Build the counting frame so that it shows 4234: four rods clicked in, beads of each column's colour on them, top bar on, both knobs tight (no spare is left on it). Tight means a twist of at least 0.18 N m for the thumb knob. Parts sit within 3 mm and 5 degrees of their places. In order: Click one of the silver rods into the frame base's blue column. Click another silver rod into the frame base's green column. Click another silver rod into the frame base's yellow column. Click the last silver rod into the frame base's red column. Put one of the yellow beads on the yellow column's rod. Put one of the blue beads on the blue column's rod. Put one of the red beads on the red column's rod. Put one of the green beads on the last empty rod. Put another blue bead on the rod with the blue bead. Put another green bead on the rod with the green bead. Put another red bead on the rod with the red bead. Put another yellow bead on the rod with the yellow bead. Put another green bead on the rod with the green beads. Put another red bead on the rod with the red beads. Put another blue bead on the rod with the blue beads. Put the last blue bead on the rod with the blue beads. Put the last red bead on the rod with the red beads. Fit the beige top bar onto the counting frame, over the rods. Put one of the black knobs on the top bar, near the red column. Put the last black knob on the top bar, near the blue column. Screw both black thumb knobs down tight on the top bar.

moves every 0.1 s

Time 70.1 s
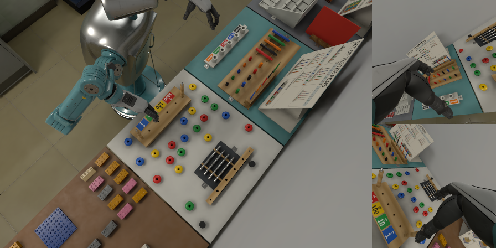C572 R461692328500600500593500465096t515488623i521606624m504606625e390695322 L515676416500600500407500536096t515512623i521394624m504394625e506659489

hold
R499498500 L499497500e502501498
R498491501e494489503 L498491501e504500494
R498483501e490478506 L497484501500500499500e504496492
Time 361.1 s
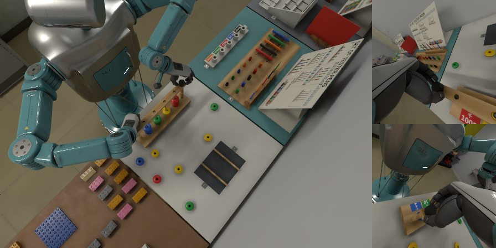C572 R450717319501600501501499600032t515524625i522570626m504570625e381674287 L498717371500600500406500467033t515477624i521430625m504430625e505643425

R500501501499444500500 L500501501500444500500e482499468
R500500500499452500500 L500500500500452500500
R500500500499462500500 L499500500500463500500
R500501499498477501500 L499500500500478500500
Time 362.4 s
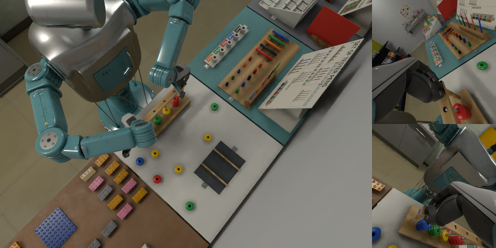C572 R450717319500600500440500580023t515526625i522565626m504564626e400674293 L498717371500600500446500416024t515474625i521435625m504436626e500644415

R500500500500502500500t500504499i499497499m500500499 Li500504501m500501500
R500500500500506500500t501509498i499495498m500500499 L500500499500506501500i500504500
R500500500500512499500e491498496 L500500499500513500500t500494499i500501499m500502499
R500500500500525499500m500498500 L500500500500525500500t500491498i500503498m500504499e500493509
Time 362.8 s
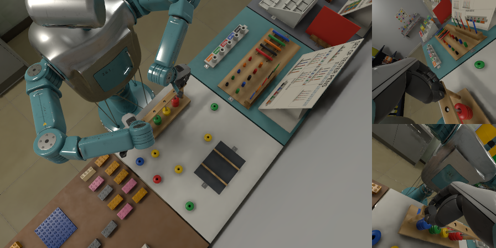C572 R450717319500600500445500584022t515527624i521564626m504564625e398674292 L498717372500600500441500420024t515475625i521437626m504437626e500644416

R500500500500538500500 L500500500500537500500t500493499i500502499
R500500501500547500500e462497489 L500500500500547500500i500503499
R501500501500552500500t501509499i500494499m500498499 L500500499499552500500t500493499i500504499
R501500500500554499500t501510498 L500500500499554500500t499492498
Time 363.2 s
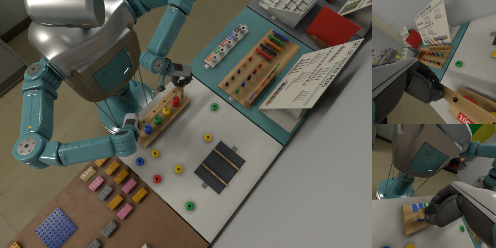C572 R450717319500600499499501600022t515527624i521564626m504563626e382673288 L498717371500600500406500465022t516474625i521437625m504438626e504641425

R501500500501554499500i500493498m500498499e452494496 L500500500500554500500t499491498i500505499e519506544
R501500500501554500500t502510498 L500500500500553500500m500504499
R501500500501553500500 L500500500500552500500e520517551
R501500500501549499500e471481507 L500500500500549500500
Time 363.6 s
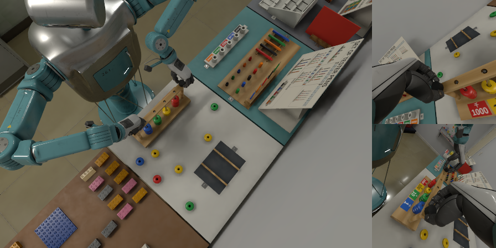C572 R450717319499600499571501571021t514527625i522564626m504563625e364669287 L498717371500600500409500542021t516474625i522437625m504438626e512646444

R501500500501545499500 L500500500500545500500
R501500500500543500500 L501501501500543501500
R501500500500542500500e499477509 L501501501500542501500e508523534
R501500500500542500500e506485504 L501500500500541501500
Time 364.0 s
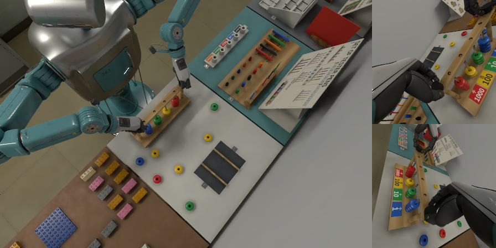C572 R451717319500600499600500506021t514527625i522563625m504563625e359660291 L498717371501600500462500592021t516473625i522437625m504438626e517656460

R500500499500543499500e516492502 L501500500500541501500
R501500499500543499500 L501501500500542501500
R501500499500543500500 L501501500500542501500
R501500499500545500500 L501501500500544501500
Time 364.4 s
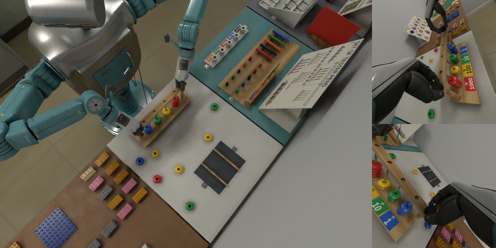C572 R451717319500600500585500447021t514527625i522564625m504563625e369654293 L497717371501600500522500598021t516473625i522437625m504438626e519664465

R501500499500547500500e544476517 L501501500501546501500
R501500499500549500500 L501501500501549501500
R500500499500552500500e548482524 L501501500501552501500
R500500500500554500500e546483528 L501501500501554501500
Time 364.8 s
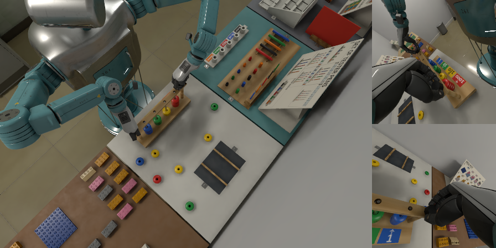C572 R451717319500600500529500404021t515527625i522564625m504563625e388646301 L498717371501600499580499560021t516473625i522436626m504438626e523671454

R500500500500555500500 L501501500501555501500
R500500500500555500500e536497522 L500501500501555501500
R500501499500555500500e530498521 L500501500501555501500
R500500500499548500500 L500500500501549500500
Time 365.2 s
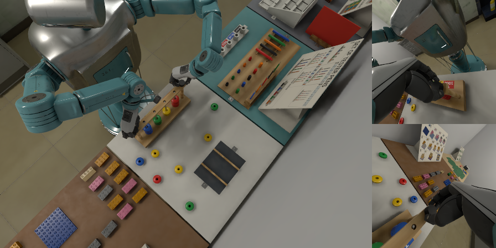C572 R450717319500600500450500413021t514527625i522563625m504563625e403643311 L498717372500600499599500484021t516473624i522436626m504438626e522674434

R500500500499538500500 L500500500501539500500t498493498i499506498m501504498e491500466
R500500500500524500500 L500500500502525500500
R500500500500511500500t504510498m500497499 L500500499502511500500
hold
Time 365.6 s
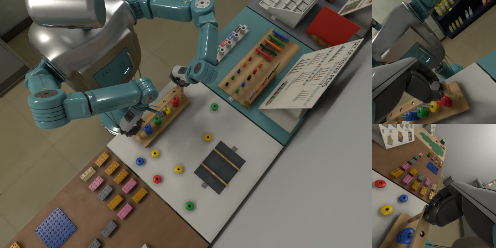C572 R450717319500600500421500439021t515527625i522564625m504563625e408644313 L498717372500600500585500447021t516473624i521436625m504438626e519674425

hold
R500500499500499500500t502507498i499496499m500498499 L500500500500499500500t499495499i500504499m500503499
R500500499500498500500t500502500i500499500m500499500 L500500500500498500500t500498500i500501500m500501500
R500500499500495500500t499500500i500501500m500501500 L500500500500495500500t500501500i500499500m500499500
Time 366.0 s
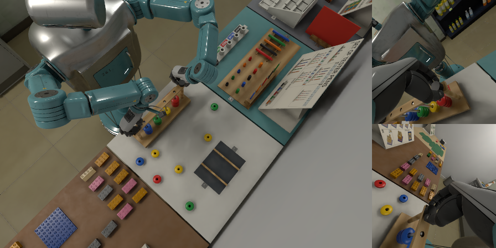C572 R450717319500600499422500438022t515527625i522564626m504563625e408644313 L498717372500600500586500448022t516474624i521436625m504437626e519674425

R500500499501490500500t500499500i500501500m500502500 L500500499500490499500t500501500i500498500m500498500
R501500499501479500500t500498500i500502500m500503500e492494499 L500500499500479499500t500502500i500498500m500498500e504497516
R500500500500467500500t500498500i500503500m500503500 L500500500500467500500t500503500i500497500m500498500
R500500500500455500500t500496500i500505500m500505500 L500500501500456500500t500504500i500496500m500496500
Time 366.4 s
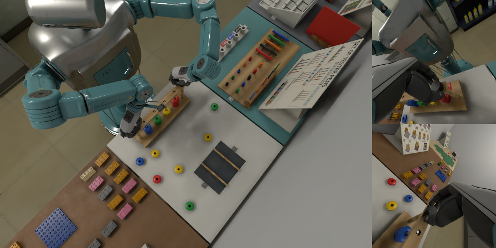C572 R450717318500600500443500418027t515524625i522566626m504566625e404642312 L498717372501600500597499476027t516476625i521433626m504435626e521674431

R501500500500448500500t500497500 L499499500500448500500t500502500e507496546
R501500500500445499500t500499499m500503500 L499499499499445500500m500495500
R500499501500444499500e457503478 L500499499499444500500t500499500m500497499e500492550
R499500500500444500500m500501500 L500500500499444501500
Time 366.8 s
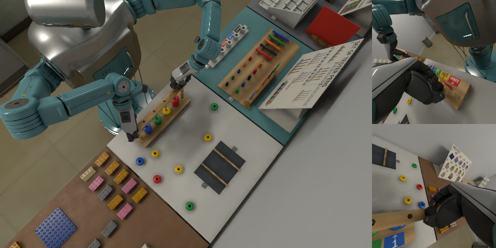C572 R451717318500600500519500402033t515523624i522570626m504570625e390642304 L498717371501600501586498551033t515478625i521430625m504430626e523672451

R500500500500445500500t500501500i499500500 L500500499499445501500e493486540
R500500500501450500500 L500499499499449500500e490478531
R499500500500455500500 L499499500499454500500
R500500500500457499500 L500500500499457500500e489475510
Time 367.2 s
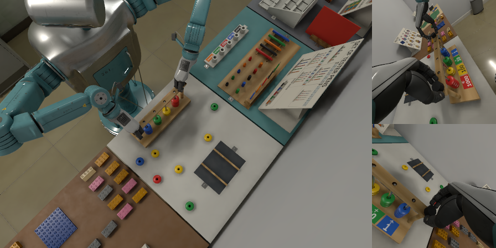C572 R451717319500600500581500441032t515523624i521570626m504570625e371651294 L498717371501600500528499596032t516477625i521430625m504429625e520664464

R501500500501458499500 L500500500500458501500
R500500499501458500500e474520493 L500499500500458500500e495484493
R499500499500458500500 L500500500500457500500e501496483
R500500500500458500500 L501500499499456500500
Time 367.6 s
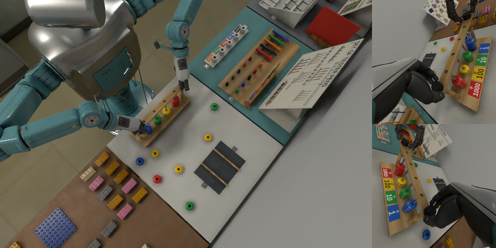C572 R451717319500600500600500491032t515523624i521570626m504570625e359660291 L498717371501600501475499597032t516477625i521430625m504429625e517657462

R500500500500457500500 L501499499499456500500
R500500499500455499500 L500499499500455500500
R500501499500453499500 L500500499500454500500
R500501500500450500500 L501501500500450500500e483479450
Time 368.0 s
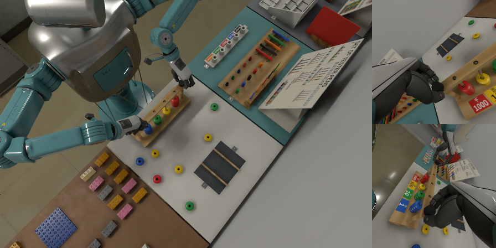C572 R451717319500600500581500559032t515523624i521570626m504570625e363668288 L498717371500600500417500555032t516477625i521430625m504429625e515650446

R500500501500446500500 L501501500500446500500
R499500501500444500500 L500500500500444500500
R499501500500443500500e549506504 L500500501501444500500e480494455
R500501500499443500500 L500500501501444500500e477491462
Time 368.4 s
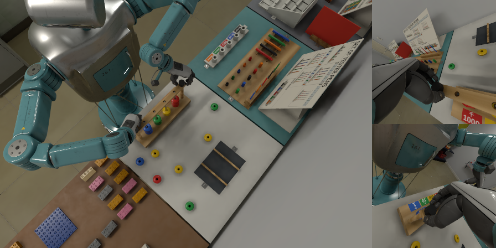C572 R450717319500600501514499599032t515523624i521570626m504570625e381673287 L498717371500600500402500479032t516477625i521430625m504429625e507645426

R500500500499444500500 L500500501500444500500e477492467
R500500500499451500500 L499500500500451500500
R500500500499461500500 L499500500500461500500
R500500500499475500500 L500500500500476500500
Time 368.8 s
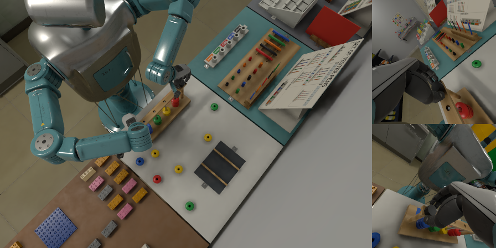C572 R450717319501600501451499587032t515523624i521570626m504570625e398674292 L498717371500600500435500424032t516477625i521430625m504429625e500644415

hold
hold
hold
Rt500501500i500498500m500499500 Lt500498500i500502500m500501500
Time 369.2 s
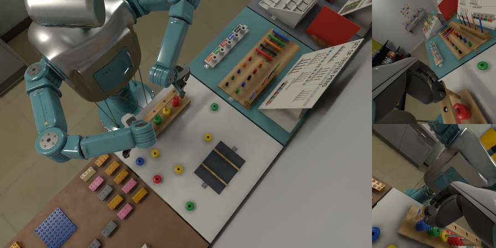C572 R450717319500600501439500579032t515523624i521570626m504570625e400674293 L498717371500600500447500415032t516477625i521430625m504429625e500645415

R501501500499501501500t500505500i500494500m500495500 L501501500501501500500t500494500i500505500m500505500
Ri500494500 Li500505500
R500500500499501500500t500505500i500493500m500495500 L500500500500501500500t499495500i500506500m500505500
R500500500499502500500t500502500i500498499m500495500 L500500501500502500500t499500500i500506500m500505500
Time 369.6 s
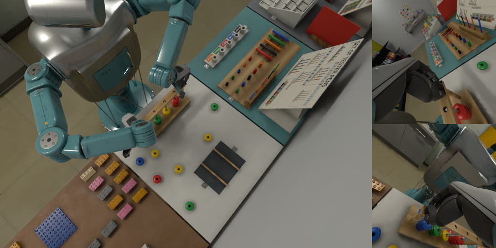C572 R450717319500600500440500580023t515527625i521565626m504565625e400674293 L498717371500600500446500416023t515473625i521436626m504435625e500645414

R500500500500503500500t500499500i500499499m500495500 L500500501500503500500i500501500m500505500
R500500499500507500500m500495500 L500500500500507500500m500505500
R500500500500514500500t500504499i500495499m500500499e489497496 L500500499500514500500t500497499i500503499m500500499
R500500500500528500500t501509498i500493498m500499498 L500500499500528500500t500492498i499506498m500500499
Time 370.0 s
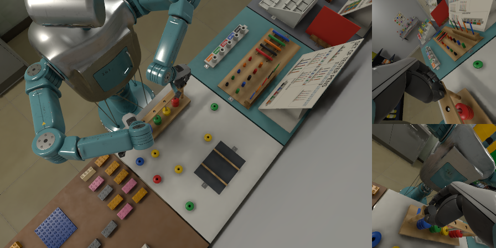C572 R450717319499600499449500586023t515526625i521565625m504563626e398674292 L498717372500600501437501422023t515475625i522436626m504438626e501644415

R501500499500540500500t501510498i500492499m500498499 L500500500500540501500t500491498m500501499
R501500500500548499500t502508498i500494498e458498488 L500500500500548501500e508493526
R501500500499553499500i499493498m500497499 L500500500500552500500i500506499m500502499
R500500500500555499500e450493493 L500500500500554500500t500491498m500502499
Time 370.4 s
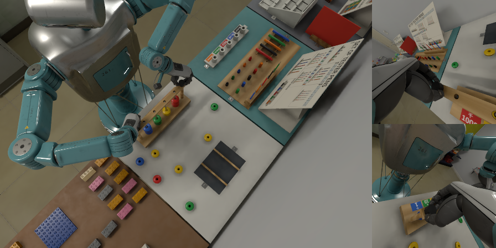C572 R450717319499600499522502597021t515528624i522565625m504563625e382673288 L498717371500600501401500488021t516473625i521437626m504437625e504642425

R501500500500555499500 L500500500500555501500t499490498
R501500500500554499500 L500500500500554501500e521512550
R501499499500553499500 L500500500499552501500
R501499499501549499500e473478508 L500500501499548500500i499507498
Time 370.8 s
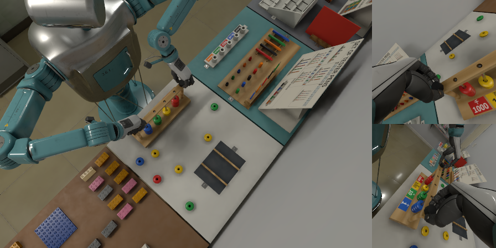C572 R451717319499600499584501554021t515528624i521564625m504562625e364668288 L498717371500600501421500561021t516473625i521437626m504437625e513647445

R501500500501545499500 L500501501500544500500
R500500500500542499500 L501501501500542501500
R500500500500542500500t501509498m500499500 L501501500500542501500e507522533
R500500500500542500500e510489504 L501500501500542501500
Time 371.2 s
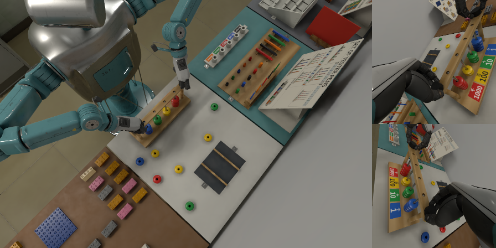C572 R451717319499600499600501495021t514528624i521564625m504562625e360659291 L497717371501600501471500596021t516473625i521437626m504437625e517657461

R501500500500543500500e519499498 L501500501500542501500
R501500499500544500500 L501501500500543501500e508524508
R501500499500545500500 L502501500500544501500
R501500499499546499500 L502501500500546501500
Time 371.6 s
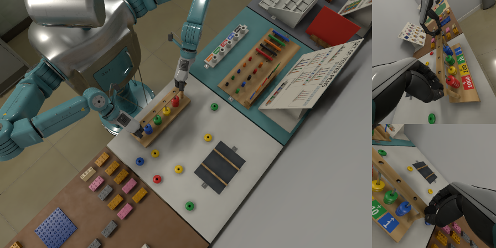C572 R451717319499600500577500436021t514528624i521564625m504562625e370655292 L497717371501600501534499594021t516472625i521437626m504437625e520665464

R501500499499548499500 L501501500500547501500
R500500500500551500500e549481521 L501501501501550501500
R500500500500553500500e547480526 L501501500501553501500
R500500499500554500500 L501501500501555501500t498492498
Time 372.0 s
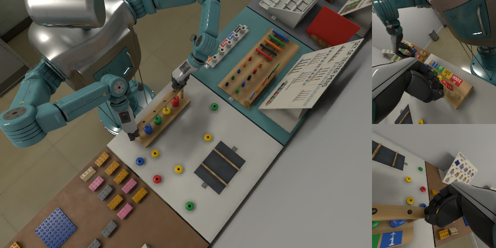C572 R451717318500600500523500403021t514528624i521564625m504562625e390647301 L498717372501600500584499555021t516472625i521437626m504437625e523672453

R500500499500555500500e540493523 L501501500501555501500e500505451
R500500499500555500500e534491526 L501501500501555501500
R500500500499554500500e529493524 L500500500501554501500
R500500500499546500500 L500500500501546501500
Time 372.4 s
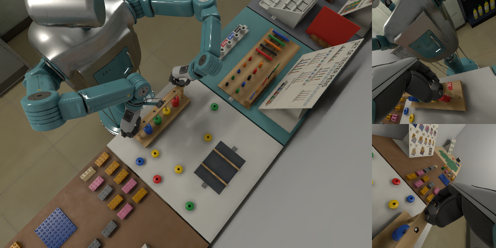C572 R451717318500600499439499421021t514528624i521564625m504563625e405644311 L498717372500600500595500470021t515472625i521437626m504436625e522674433

R500500499500535500500 L500500499501535500500
R500500500500520500500 L500500499501521500500
Rt504509499m500499500
Rt504506499i500495499m501500500
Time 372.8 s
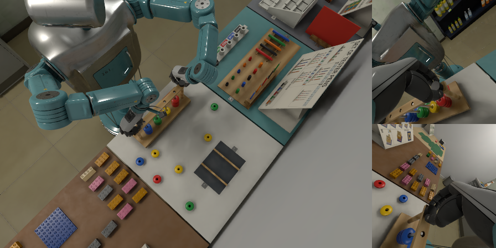C572 R451717319499600499421499439021t514528624i521564625m504563625e408645312 L498717372500600500585500447021t515472625i521437626m504436625e519675424

hold
R500500499t502505499i500496499 Lt500494498i500506498
Rt500502500i500498500m499500500 L499500499500499500500t500498500i500502500m500501500
R500500499500498500500t499500500i499500500m499500500 L499500500500498500500t500501500i500499500m500499500
R500500499501495500500t500499500i500501500m499501500 L500500500500495500500i500498500m500498500
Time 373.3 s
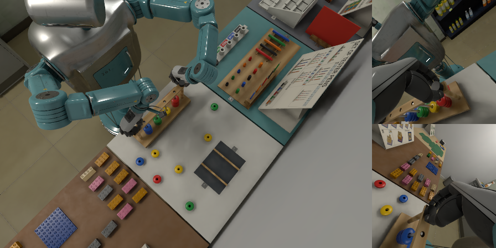C572 R450717318500600499422499438023t514527625i521565626m504563625e408645312 L498717372500600500586500448023t515474625i521437626m504436625e519675425

R500500499501491499500t501498500i500502500m500502500 L500500499500491500500t500501500i500498500m500498500
R500500500500481499500t501498500i500503500m500503500e492488505 L500500499500479500500t500502500i500497500m500497500e505497516
R500500500500468500500t501496500i500505500m500506500e487483506 L499500499500466499500t500505500i499494500m500495500
R500499500500456500500i500503500 L499499500500454499500t500503500i499493499
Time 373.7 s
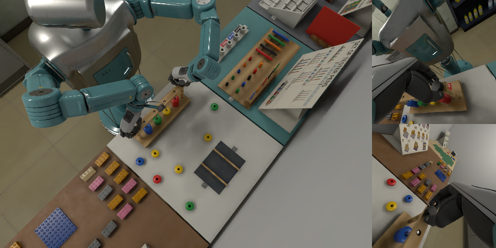C572 R451717318500600500437500423027t514524625i521567626m504566625e405641313 L498717371500600500595500468027t515475625i521433626m504433625e521674431

R500499500501449500500t500499500 L499500500500446500500i500496499e508498549
R500500500500445500500 L500500499499442500500t500499500i500499500
R500499501500445499500t501501500m501501500 L500500500499441500500e500491553
R500499501500447499500 L500499500499443501500i500501500
